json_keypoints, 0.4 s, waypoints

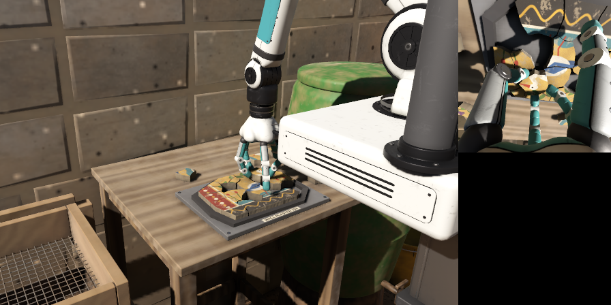R 457 6 56, 0 0 -100, 74 68 0, 43, tips 0 -29 147, 102 -33 138, 18 24 147, -18 24 147, -101 -33 138. Base. Camera -282 618 488, 76 -53 -37, -57 -82 1
{"arm": {"points": [457.3, 6.1, 175.6, 433.4, -15.4, 55.7, 480.1, 27.6, 55.6], "thumb": [0.0, -29.1, 146.9], "index": [101.5, -33.1, 138.1], "middle": [17.8, 24.1, 146.9], "ring": [-17.6, 24.5, 147.0], "little": [-100.9, -33.1, 138.1]}, "base": [0.0, 0.0, 0.000]}

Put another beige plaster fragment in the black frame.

{"arm": {"points": [456.1, 6.0, 169.3, 438.5, -10.4, 49.2, 474.5, 22.1, 49.3], "thumb": [0.0, -25.0, 145.3], "index": [101.5, -32.9, 138.2], "middle": [14.8, 22.1, 145.9], "ring": [-16.1, 21.2, 145.4], "little": [-101.0, -33.3, 138.0]}, "base": [0.6, -0.1, 0.000]}
